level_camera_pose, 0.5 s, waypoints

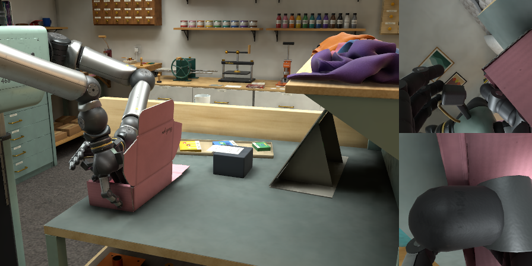R -214 468 1018, 29 95 -13, 42 0 91, 4, tips 0 -7 143, 23 14 145, 0 15 146, -23 15 146. L -307 394 1059, -28 12 -95, 74 66 -14, 47, tips 0 29 144, 23 -36 146, 0 -36 147, -23 -36 146. Base. Camera 1352, 0 26 96, 100 0 0
R446617504529595487542500591004t500500500i500500500m500500500r500500500 L423598515472512405574566486047t500500500i500500500m500500500r500500500 B500500500

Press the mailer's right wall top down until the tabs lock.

R447617505528595487542500591000t500512495i500491496m500495499r500491497 L422602515471513405572568488075t500528501r500501500
